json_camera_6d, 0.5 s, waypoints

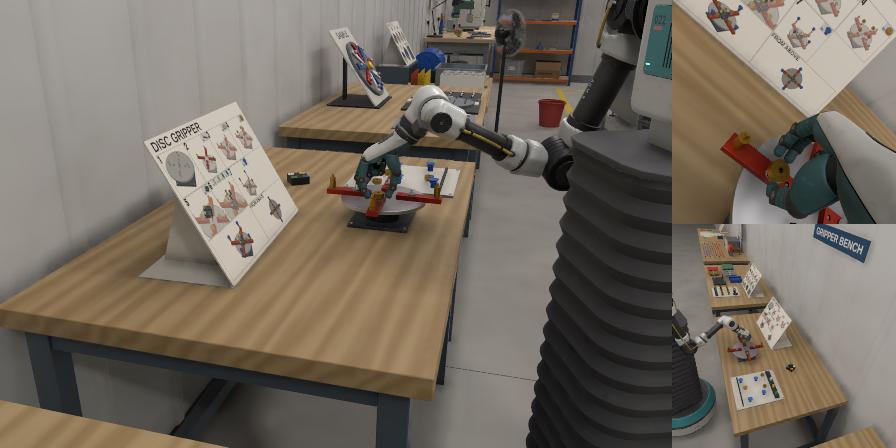R 94 -71 1331, -1 93 37, -99 -6 15, 30, tips 15 24 124, 24 69 126, 6 70 125, -10 41 63, -22 40 56. Base. Camera 1327, 1 -93 -36
{"arm": {"position": [0.094, -0.071, 1.331], "rotation": [-0.161, 0.365, -0.917, -0.987, -0.064, 0.148], "gripper": 0.030, "thumb": [0.015, 0.024, 0.124], "index": [0.024, 0.069, 0.126], "middle": [0.006, 0.070, 0.125], "ring": [-0.010, 0.041, 0.063], "little": [-0.022, 0.040, 0.056]}, "base": [0.000, 0.000, 0.000]}

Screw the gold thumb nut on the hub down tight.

{"arm": {"position": [0.095, -0.071, 1.330], "rotation": [0.794, 0.228, -0.564, -0.608, 0.288, -0.740], "gripper": 0.031, "thumb": [0.015, 0.024, 0.124], "index": [0.024, 0.069, 0.125], "middle": [0.006, 0.070, 0.125], "ring": [-0.010, 0.040, 0.066], "little": [-0.022, 0.040, 0.058]}, "base": [0.000, 0.000, 0.000]}
